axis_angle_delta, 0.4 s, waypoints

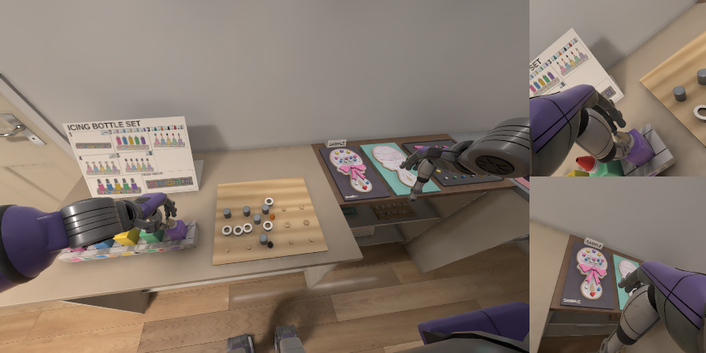R 332 -450 1062, 0 0 -100, 88 -48 0, 96, tips 15 -12 123, 21 106 124, 4 106 125, -13 107 122. L 372 229 960, 0 0 -100, -100 8 0, 24, tips 15 -28 125, 25 -66 126, 6 -68 125, -10 -42 58. Base. Camera 85 -12 1429, 65 -10 -75, -15 -99 0

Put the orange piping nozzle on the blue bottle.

right position: 0.0 0.0 0.0; rotation: 0.11 0.12 0.99 0.7; thumb: 0.0 0.0 0.0
left position: 0.9 -7.2 3.0; rotation: 0.00 0.02 -1.00 19.0; gripper: 2.8; thumb: 0.0 0.2 0.0; index: 0.0 -0.3 0.0; middle: 0.0 -0.1 0.0; ring: 0.0 0.1 0.7
base: 0.0 0.0 0.0
